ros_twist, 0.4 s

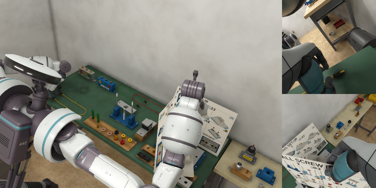R 516 -585 1284, 27 60 -75, 38 -78 -49, 0, tips 21 50 152, 29 66 153, 6 68 154. L 519 429 834, 1 0 -100, 100 -2 1, 13, tips 24 -35 133, 26 -81 135, 8 -54 93. Base. Camera -432 -896 2150, 66 40 -63, 56 -83 6

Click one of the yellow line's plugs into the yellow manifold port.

right_twist: {linear: {x: 0.000, y: 0.000, z: 0.000}, angular: {x: 0.00, y: 0.00, z: 0.00}}
right_gripper: {position: 0.000}
right_thumb: {thumb_x: 0.000, thumb_y: 0.000, thumb_z: 0.000}
right_index: {index_x: 0.000, index_y: 0.000, index_z: 0.000}
right_middle: {middle_x: 0.000, middle_y: 0.000, middle_z: 0.000}
left_twist: {linear: {x: 0.000, y: 0.022, z: -0.057}, angular: {x: 0.00, y: 0.00, z: 0.00}}
left_gripper: {position: 0.013}
left_thumb: {thumb_x: 0.000, thumb_y: 0.000, thumb_z: 0.000}
left_index: {index_x: 0.000, index_y: 0.000, index_z: 0.000}
left_middle: {middle_x: 0.000, middle_y: 0.000, middle_z: 0.000}
cmd_vel: {linear: {x: 0.000, y: 0.000}, angular: {z: 0.000}}
